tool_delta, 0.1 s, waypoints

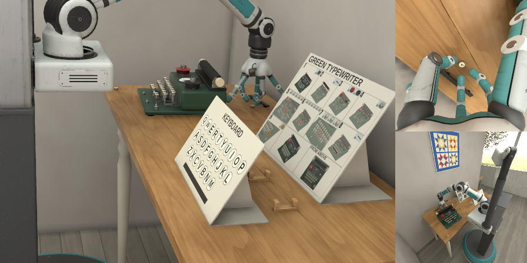R 231 549 1958, 0 100 0, -35 0 94, 35, tips 0 -25 146, 113 -37 129, 15 21 147, -15 20 146, -111 -36 131. Base. Camera 580, 2 33 94, 100 -7 0

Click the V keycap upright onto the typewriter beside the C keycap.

R502500515500500504500t500499500i500500500m500500500r500500500l498500498 B500500500
